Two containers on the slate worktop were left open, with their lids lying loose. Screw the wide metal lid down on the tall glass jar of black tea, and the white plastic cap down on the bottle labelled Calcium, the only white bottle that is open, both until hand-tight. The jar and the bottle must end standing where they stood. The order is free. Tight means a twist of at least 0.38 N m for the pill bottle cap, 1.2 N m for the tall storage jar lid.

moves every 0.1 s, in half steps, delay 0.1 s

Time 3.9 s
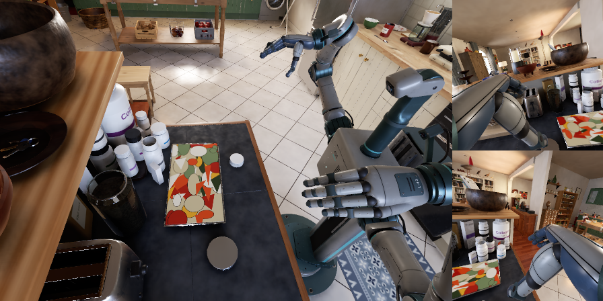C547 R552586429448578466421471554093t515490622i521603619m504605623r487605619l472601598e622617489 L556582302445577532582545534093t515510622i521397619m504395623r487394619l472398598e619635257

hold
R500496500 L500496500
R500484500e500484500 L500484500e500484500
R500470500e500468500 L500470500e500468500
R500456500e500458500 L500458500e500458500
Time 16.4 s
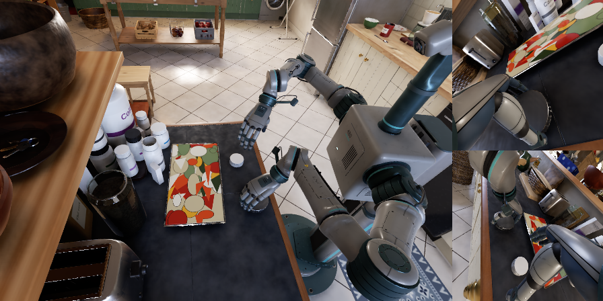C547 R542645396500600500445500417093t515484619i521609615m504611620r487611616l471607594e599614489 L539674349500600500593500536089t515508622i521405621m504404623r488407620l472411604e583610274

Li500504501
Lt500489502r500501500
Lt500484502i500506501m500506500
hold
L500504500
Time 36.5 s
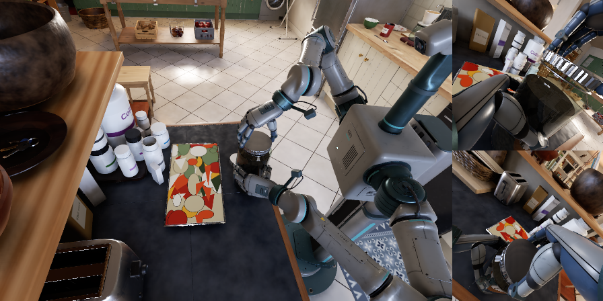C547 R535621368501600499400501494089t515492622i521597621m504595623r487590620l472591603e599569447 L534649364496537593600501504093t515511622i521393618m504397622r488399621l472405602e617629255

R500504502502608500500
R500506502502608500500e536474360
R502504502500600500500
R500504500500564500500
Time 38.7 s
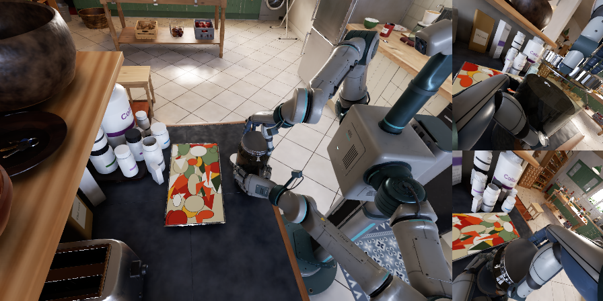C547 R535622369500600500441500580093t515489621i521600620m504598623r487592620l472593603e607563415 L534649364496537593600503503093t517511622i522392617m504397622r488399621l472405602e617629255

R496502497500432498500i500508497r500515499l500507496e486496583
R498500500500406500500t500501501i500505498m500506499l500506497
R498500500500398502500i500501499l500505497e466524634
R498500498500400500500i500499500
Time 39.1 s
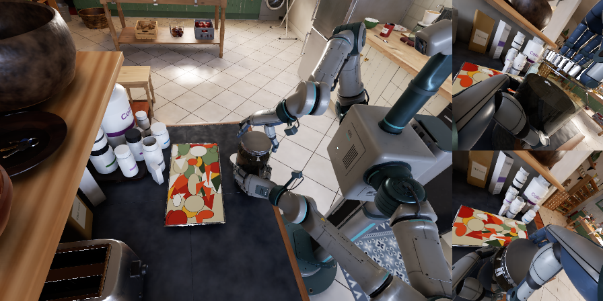C547 R535622369500600500405500532093t515487620i521607618m504607622r487607619l472601599e602564437 L534649364495537593600503504093t518510622i522392617m505397622r488399621l472405602e617629255

R498500498500400500500e454562621 Lt496465500i499515505
R498500498498398500500l500501499
R498502500498398500500
R500502500500398500500e452590568
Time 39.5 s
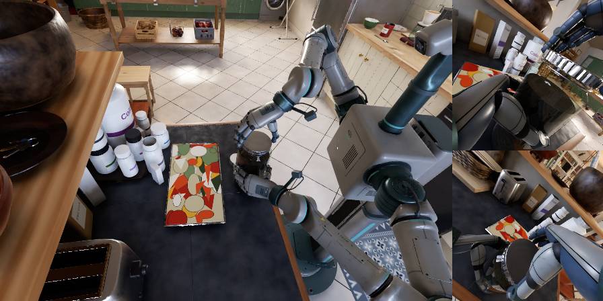C547 R535622368500600500409500459093t515488621i521606618m504607622r487607619l472603597e593579459 L534649364495537593600503504093t518511622i522392617m505397622r488399621l472405602e617629255

R500502500500398500500
R498502500500400498500e453584521
R500502500500398498500
R500502500498400498500e452564476
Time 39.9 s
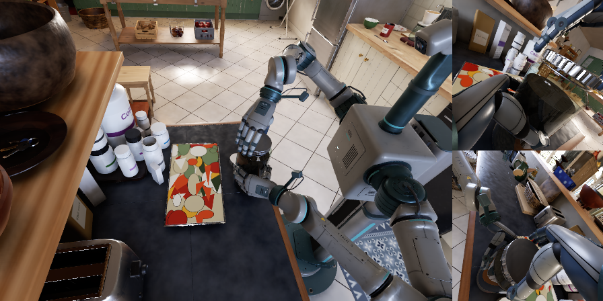C547 R536622368500600501463501407093t515488621i521606618m504607622r487607619l472603597e583596464 L534649364495537593600503504093t517511622i522392617m505397622r488399621l472405602e617629255

R500502500498400498500
R500502500500424498500 Lt495465500r500509502
R498502500500462500500
hold
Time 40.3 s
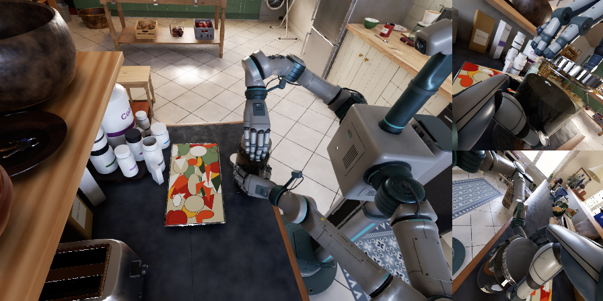C547 R536622368500600500515500401093t515488621i521606618m504607622r487607619l472603597e576603457 L534649364496537593600502504093t517511622i523392617m505397622r489399621l472405602e617628255

R500500500
hold
hold
R498502500
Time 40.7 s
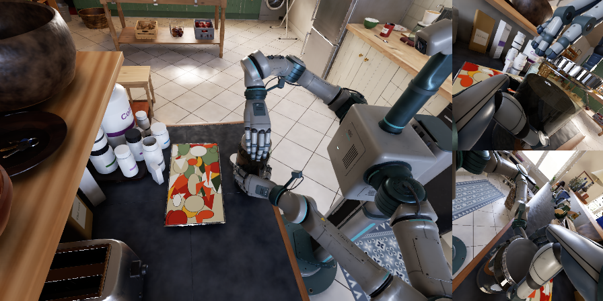C547 R536622368500600500515500401093t515488621i521606618m504607622r487607619l472603597e576603457 L534649364496537593600502504093t517511622i523392617m505397622r489399621l472405602e617628255

R498502498 Lt494464500m500510501
hold
hold
Rt500501501i500499501m500499501r500498501l500499501
R498500500500502498500t500512501i500489504m500488501r500487501l500490505
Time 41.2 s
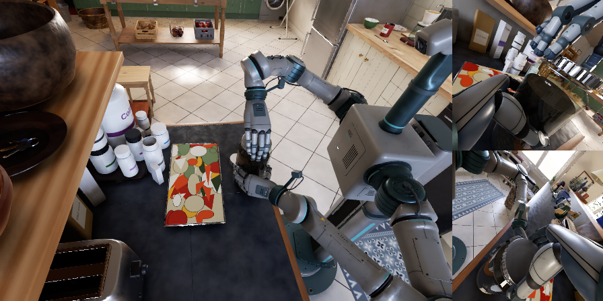C547 R537622368500600500515500401093t515488621i521606618m504607622r487607619l472603597e576603457 L534649364496537593600502504093t517511622i523392617m505397622r489399621l472405602e617628255

Rm500487501r500487500
R498502500500500500500t500499500i500490503m500490500
Rt499500500i500499500m500501500
Rt500518502i500495501m500499500
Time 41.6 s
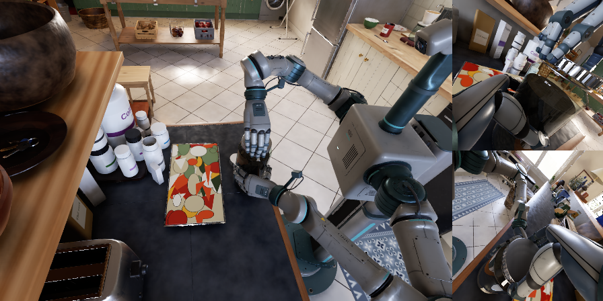C547 R537622368500600500515500401092t516490622i521598621m504596623r487594619l472594602e576603457 L534649364496537593600502504093t517511622i523392617m505397622r489399621l472405602e617628255

R498502500500508500500t501534501i499489502m500494500e499508504
R496504499500544500500t501543498i499482503m500490500
R496508497500582500500
R496510497498602500500t502540498i499481503m500490500e547450542
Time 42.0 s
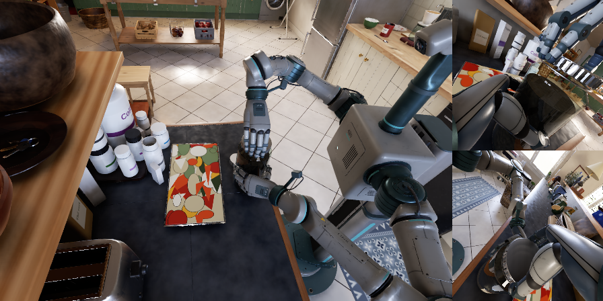C547 R536622368500600501492501400089t515494622i522599621m504597623r487594619l472593602e580600462 L534649364496537593600502504093t517511622i523392617m505397622r489399621l472405602e617629255

R494512497498604500500e546440523
R492512498498606500500t504539498m501489500e547424499
R492512498500602500500i498481503e545420476
R492512498500576500500
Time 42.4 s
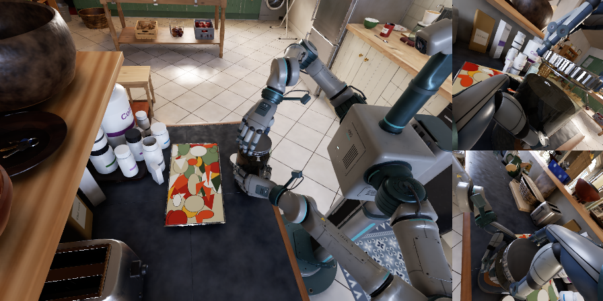C547 R536622368501600500425500434089t514494622i522599621m504597623r487594619l472593602e590585462 L534649364496537593600502504093t517510622i522392617m505397622r488399621l472405602e617629255

R494510501500550502500
R493510503500540502500t509539499
R491510502500536500500t513539499m498488501r500498501
R491510502500528500500t517539499i496481503
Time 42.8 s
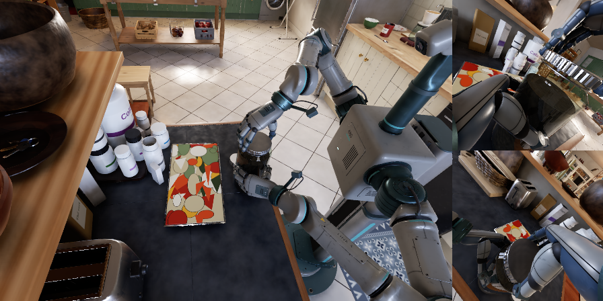C547 R536622367500600500406500465088t506495621i524598621m506598623r487595619l472593602e594576457 L534649364496537593600502503093t517511622i523392617m505396622r489399621l472405602e617629255

R496502501500496500500t520539498m497487500r500496501 L496498499500500500500
Rt522540498i494482502r500495501
hold
Rm500490500r501498500 L498500498
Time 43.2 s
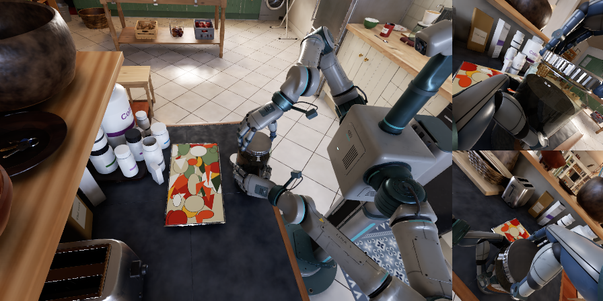C547 R536622368500600500407500464088t513494622i523598621m503597623r487592620l472593602e594577457 L534649364498537593600502502093t515511622i522392617m504397622r488399621l472405602e617629255

hold
L498502498
R498506500 L498504498
R498510498m500489500r501500500 L498506498
R498514498 L498510498
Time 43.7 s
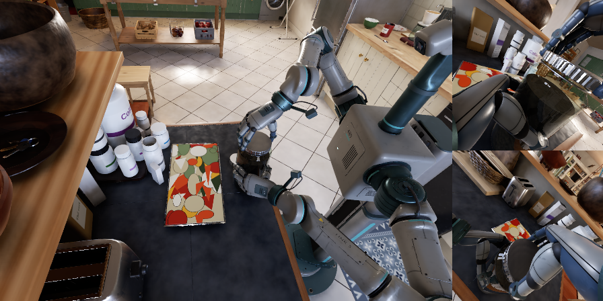C547 R536622368500600500407500464088t514494622i522597621m503597623r487592620l472593602e594577457 L534649364498536593600502502093t515511622i522392617m504397622r488399621l472405602e616629255

R498516500 L498512498
R498516500498512500500t514540497i496482502r500497500
R496516499498520498500
R496516501500524498500 Lt500468500i498525506m499514501r499501500
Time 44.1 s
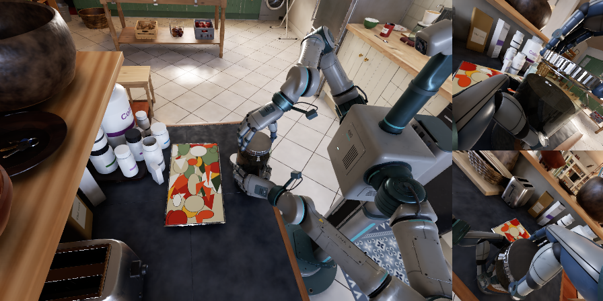C547 R536623367499600500406499467088t516495622i522598621m503597623r487593619l472593602e595576456 L534649364498536593600502502093t516511622i523392617m505397622r489399621l472405602e616629255

R496516501500526498500r501498500e506486479
R495516503500528498500e504486478
R495516505500526498500 Lr500504501
R495516505500520498500r500495501
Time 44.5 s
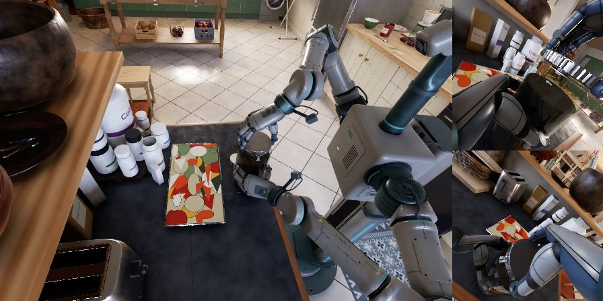C547 R536623367499600500402499480088t514495622i522597621m504598623r487595619l472593602e596573453 L534649364498536593600503501093t518511622i523392617m505397622r488398620l472405602e616629255

hold
Rt517539497r500494501 Lt497468500
R495516505499510496500
hold
Rt518539497m499487501
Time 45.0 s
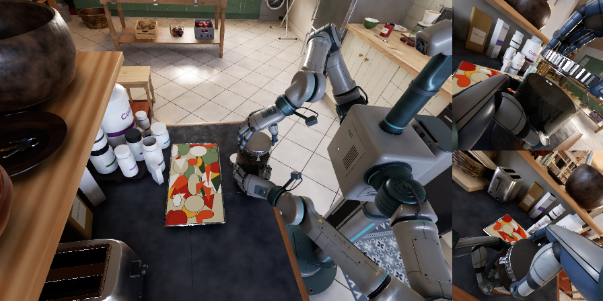C547 R536623367499600500401499483088t513495622i522597621m504598623r487595619l472593602e596572452 L534650364498536593600503501093t518510622i523392617m505397622r488398620l472405602e616629255

Lt496468500
R495516507498518498500
R495516507498524498500t519539497i494482503
hold
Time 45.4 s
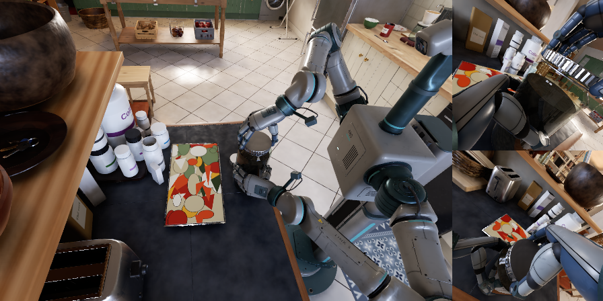C547 R536623367498600500401498488088t514495622i522598621m504598623r487595619l472593602e597571451 L534650364498536593600503501093t518510622i524392617m505397622r488398620l472405602e616629255

R495516505501514496500
Rt520539496 Lt495468500r501504501
Lt499468500r499503501
Rt513532499i497485502m499490500r500495501
R497510504498508498500t507512501i498495501m500496500r500498500 L498502498498496500500
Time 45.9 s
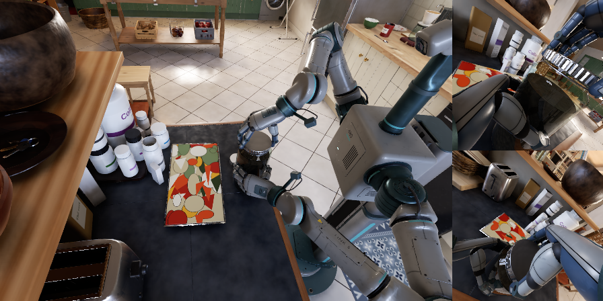C547 R536623367498600500401498489088t514495622i522598621m504598623r487595619l472593602e598571450 L534650364498536593600503501093t518510622i524392617m505397622r488398620l472405602e616629255

R498504502500504500500t500499500i500501500m500501500r500501500l500501499 L498498500500500500500
R498498502500502500500t500497500i500503499m500503500r500503500l500503498 L498498500
R500492500t501496499i500504499m500505500r500505500l500506497 L500498498
R500480500t502492497i499509496m500510498r501511498l500510495
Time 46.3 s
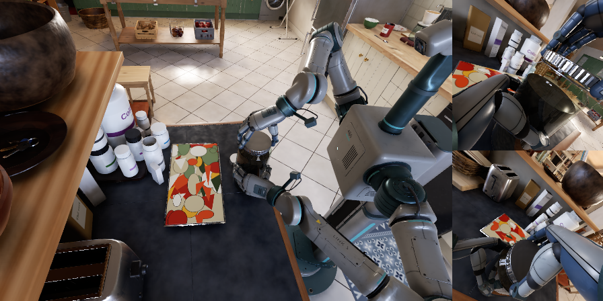C547 R536623367498600500401498489093t513491622i523600620m504600623r487597619l472595601e598571450 L534649364500536593600503499093t518510622i522393618m504397622r487398620l472405602e616629255

R500470500500502500500m500508498
R501464506500498500500t501498499i499504497l500504498e503500505
R502462513500494498500i499501499r500504499l500501499e501504515
R498466530500486498500l500501499e501512535
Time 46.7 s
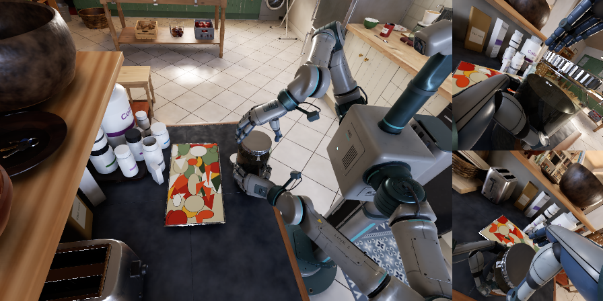C547 R536616368498600500401498488093t514485620i521607617m504609621r488607617l471604597e599570451 L534649364499536593600503500093t517510622i522393618m504397622r487398620l472405602e617629255

R497470546500478500500e503522556
R497476567500468498500e504538574 L496494499
R499480579500462498500e504550584 L494486497
R496492581500458498500e504560582 L491470496500498500500
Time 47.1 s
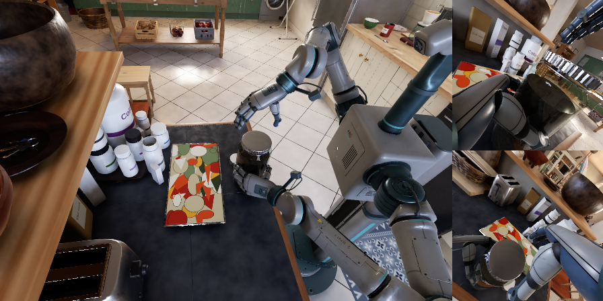C547 R535609379499600500405499469093t515486620i521608617m504609621r487610617l471605596e600578466 L534649364499536593600502501093t516511622i521393618m503397622r487398620l472405602e616629255

R493508576500454498500 L489456496502496500500i501522506r502502501
R491528566500452498500 L481448492502494502500
R492548553502452500500 L472446486502490502500t508468501m502514502r501504501
R490566543502450500500 L455454479502484500500
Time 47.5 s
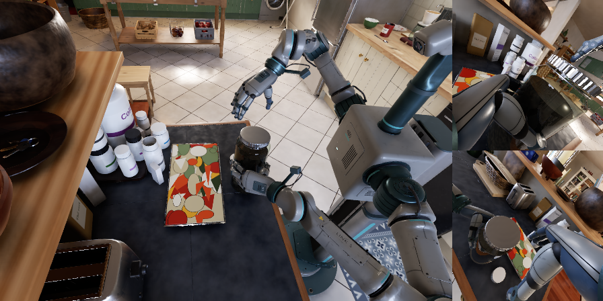C547 R533613394500600500421500439093t515486620i521608617m504609621r487610617l471605596e600592480 L530640363495536593600503504093t511511622i522394618m503397622r488397620l472405602e615628255

R487578534500448498500e486568530 L442468474502480500500t510467501r500503501
R487584524500450498500e482566521 L427482467502474500500
R487586516500450500500 L416490463502468502500i499519505m502512501r499502501
R491586504500452500500 L408494459502466502500
